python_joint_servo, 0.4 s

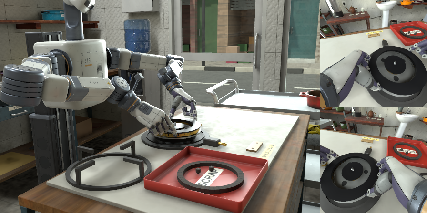R joints 90 60 -105 135 34 -57 119, 483 -123 58, 13 51 -85, 97 -24 0, 59, tips 11 -3 124, 12 99 124, 6 44 72, -10 40 64, -21 39 58. L joints 77 46 -88 124 42 -56 99, 504 30 58, -1 -52 -85, -100 2 0, 60, tips 11 4 124, 12 -97 124, 6 -43 72, -10 -40 64, -21 -39 58. Torso joints 644. Base. Camera 895 -1125 406, -38 90 -23, 92 38 -3
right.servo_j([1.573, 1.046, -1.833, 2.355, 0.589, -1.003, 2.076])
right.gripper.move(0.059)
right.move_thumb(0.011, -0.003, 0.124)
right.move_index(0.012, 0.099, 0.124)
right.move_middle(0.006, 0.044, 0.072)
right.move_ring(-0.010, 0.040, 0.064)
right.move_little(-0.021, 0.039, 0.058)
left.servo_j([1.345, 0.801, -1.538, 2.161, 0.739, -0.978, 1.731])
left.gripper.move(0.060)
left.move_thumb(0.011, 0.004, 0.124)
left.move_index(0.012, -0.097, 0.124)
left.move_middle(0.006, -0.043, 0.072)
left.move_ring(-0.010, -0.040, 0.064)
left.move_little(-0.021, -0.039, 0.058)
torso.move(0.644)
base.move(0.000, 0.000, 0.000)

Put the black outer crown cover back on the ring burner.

right.servo_j([1.583, 1.042, -1.824, 2.362, 0.601, -1.008, 2.072])
right.gripper.move(0.044)
right.move_thumb(0.015, -0.001, 0.125)
right.move_index(0.015, 0.094, 0.126)
right.move_ring(-0.010, 0.041, 0.064)
right.move_little(-0.022, 0.039, 0.059)
left.servo_j([1.352, 0.797, -1.532, 2.168, 0.746, -0.981, 1.730])
left.gripper.move(0.045)
left.move_thumb(0.015, 0.002, 0.125)
left.move_index(0.015, -0.093, 0.125)
